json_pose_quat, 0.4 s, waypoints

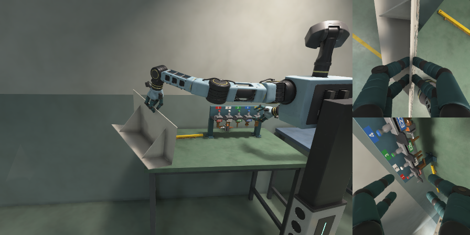R 497 -45 291, 86 33 -38, -49 40 -77, 58, tips 19 -37 131, 19 37 131, -19 37 131, -19 -37 131. L 368 752 409, 36 11 -93, 47 -88 8, 0, tips 19 8 130, 19 -5 130, -19 -6 130, -19 7 130. Base. Camera -654 901 697, 91 -26 -31, -26 -96 3
{"right": {"position": [0.497, -0.045, 0.291], "rotation": [0.529, -0.520, 0.649, -0.171], "gripper": 0.058, "thumb": [0.019, -0.037, 0.131], "index": [0.019, 0.037, 0.131], "middle": [-0.019, 0.037, 0.131], "ring": [-0.019, -0.037, 0.131]}, "left": {"position": [0.368, 0.752, 0.409], "rotation": [0.006, -0.950, -0.245, -0.193], "gripper": 0.000, "thumb": [0.019, 0.008, 0.130], "index": [0.019, -0.005, 0.130], "middle": [-0.019, -0.006, 0.130], "ring": [-0.019, 0.007, 0.130]}, "base": [0.000, 0.000, 0.000]}

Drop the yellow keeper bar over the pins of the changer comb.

{"right": {"position": [0.497, -0.046, 0.291], "middle": [-0.019, 0.038, 0.131]}, "left": {"position": [0.368, 0.751, 0.410], "rotation": [0.006, -0.950, -0.245, -0.194], "thumb": [0.019, -0.007, 0.122], "index": [0.019, 0.023, 0.109], "middle": [-0.020, 0.020, 0.114], "ring": [-0.018, -0.023, 0.109]}, "base": [0.034, 0.035, 0.054]}
